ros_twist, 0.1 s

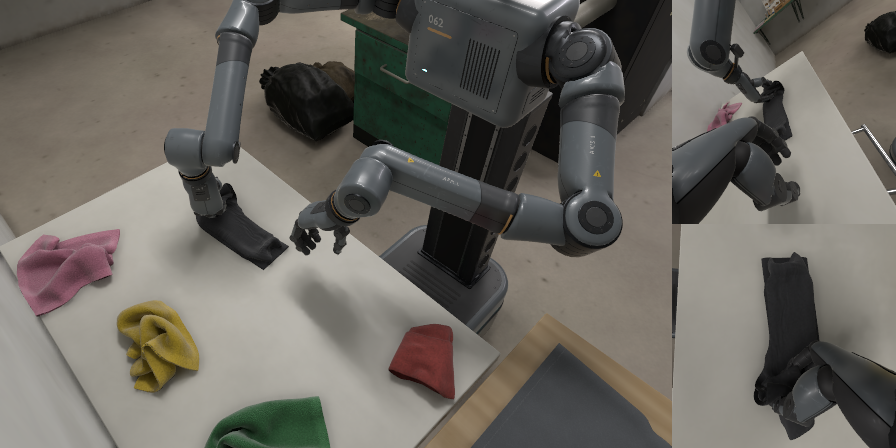R 563 -310 156, -48 -58 -66, 42 51 -75, 7, tips 16 34 123, 24 58 125, 6 57 125, -13 52 121. L 520 8 215, -2 9 -100, -27 96 10, 34, tips 17 -22 124, 26 -73 125, 6 -72 124, -15 -73 121. Base. Camera 941 459 953, -48 -47 -74, -70 71 0

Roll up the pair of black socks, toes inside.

right_twist: {linear: {x: 0.010, y: 0.006, z: -0.003}, angular: {x: -0.12, y: 0.07, z: 0.04}}
right_gripper: {position: 0.000}
right_thumb: {thumb_x: 0.000, thumb_y: 0.000, thumb_z: 0.000}
right_index: {index_x: 0.000, index_y: 0.000, index_z: 0.000}
right_middle: {middle_x: 0.000, middle_y: 0.000, middle_z: 0.000}
right_ring: {ring_x: 0.000, ring_y: 0.000, ring_z: 0.000}
left_twist: {linear: {x: 0.000, y: 0.003, z: 0.000}, angular: {x: 0.00, y: 0.00, z: 0.00}}
left_gripper: {position: 0.034}
left_thumb: {thumb_x: 0.000, thumb_y: 0.000, thumb_z: 0.000}
left_index: {index_x: 0.000, index_y: 0.000, index_z: 0.000}
left_middle: {middle_x: 0.000, middle_y: 0.000, middle_z: 0.000}
left_ring: {ring_x: 0.000, ring_y: 0.000, ring_z: 0.000}
cmd_vel: {linear: {x: 0.000, y: 0.000}, angular: {z: 0.00}}
